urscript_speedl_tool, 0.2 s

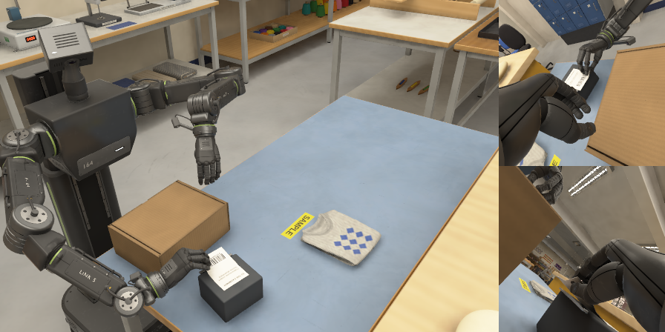R -147 788 787, 73 47 50, 39 -88 26, 0, tips 13 34 104, 18 43 106, 3 43 104, -10 41 102, -23 39 92. L -157 681 991, -9 100 -1, -18 0 98, 14, tips 12 -26 104, 18 -52 106, 3 -53 105, -11 -52 102, -23 -55 91. Base. Camera 882, -2 55 84, 100 4 0

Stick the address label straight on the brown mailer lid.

speedl(in_tool([-0.006, 0.019, -0.009, 0.00, 0.00, 0.00]), a=5) # right
rq_move(255) # right
set_thumb([0.000, 0.000, 0.000]) # right
set_index([0.000, 0.000, 0.000]) # right
set_middle([0.000, 0.000, 0.000]) # right
set_ring([0.000, 0.000, 0.000]) # right
set_little([0.000, 0.000, 0.000]) # right
speedl(in_tool([0.000, 0.000, 0.000, 0.00, 0.00, 0.00]), a=5) # left
rq_move(211) # left
set_thumb([0.000, 0.000, 0.000]) # left
set_index([0.000, 0.000, 0.000]) # left
set_middle([0.000, 0.000, 0.000]) # left
set_ring([0.000, 0.000, 0.000]) # left
set_little([0.000, 0.000, 0.000]) # left
set_base([0.000, 0.000, 0.00])
